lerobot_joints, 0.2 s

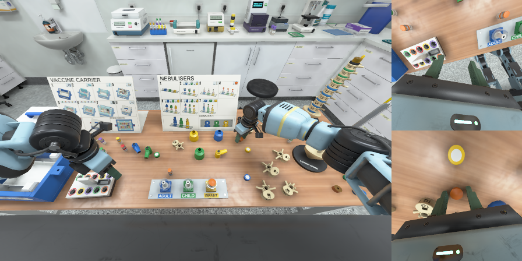R joints 90 30 -87 64 77 -74 3, 592 -246 13, 0 1 -100, -53 85 1, 43. L joints 102 70 -87 136 -97 87 37, 343 285 172, 0 -1 -100, -48 -88 1, 59. Torso joints 444. Base. Head 0 50. Camera 169 0 592, 64 0 -77, 0 -100 0
{"right_j1.pos": 90.4, "right_j2.pos": 30.3, "right_j3.pos": -86.8, "right_j4.pos": 64.0, "right_j5.pos": 76.8, "right_j6.pos": -74.1, "right_j7.pos": 3.0, "right_grip.pos": 39, "left_j1.pos": 101.8, "left_j2.pos": 70.2, "left_j3.pos": -87.1, "left_j4.pos": 136.1, "left_j5.pos": -97.3, "left_j6.pos": 87.4, "left_j7.pos": 37.1, "left_grip.pos": 53, "t1.pos": 444.1, "forward.pos": 0.0, "left.pos": 0.0, "turn_left.pos": 0.0, "pan.pos": 0.0, "tilt.pos": 50.3}

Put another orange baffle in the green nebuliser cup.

{"right_j1.pos": 90.3, "right_j2.pos": 30.3, "right_j3.pos": -86.8, "right_j4.pos": 64.0, "right_j5.pos": 76.7, "right_j6.pos": -74.2, "right_j7.pos": 3.5, "right_grip.pos": 22, "left_j1.pos": 101.8, "left_j2.pos": 70.2, "left_j3.pos": -87.1, "left_j4.pos": 136.1, "left_j5.pos": -97.3, "left_j6.pos": 87.4, "left_j7.pos": 37.1, "left_grip.pos": 53, "t1.pos": 444.1, "forward.pos": 0.0, "left.pos": 0.0, "turn_left.pos": 0.0, "pan.pos": 0.0, "tilt.pos": 50.3}
